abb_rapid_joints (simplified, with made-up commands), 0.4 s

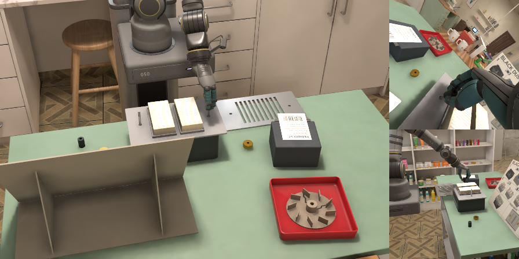R joints -81 18 -71 128 38 10 -17, 473 91 913, 4 1 -100, 100 -2 4, 11, tips 12 27 104, 20 50 105, 5 50 105. Torso joints 513. Base. Camera 1562 -182 1748, -75 16 -64, 21 98 0
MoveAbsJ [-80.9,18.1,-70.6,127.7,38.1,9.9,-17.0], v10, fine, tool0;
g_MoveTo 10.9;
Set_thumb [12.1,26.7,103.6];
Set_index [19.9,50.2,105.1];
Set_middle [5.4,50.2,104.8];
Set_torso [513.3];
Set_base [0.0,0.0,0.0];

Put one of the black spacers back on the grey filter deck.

MoveAbsJ [-66.4,17.6,-54.7,128.5,42.0,4.3,-21.4], v200, fine, tool0;
g_MoveTo 0.0;
Set_thumb [12.9,37.7,100.0];
Set_index [18.8,44.6,103.2];
Set_middle [5.2,45.1,102.8];
Set_base [-0.1,-0.1,0.0];
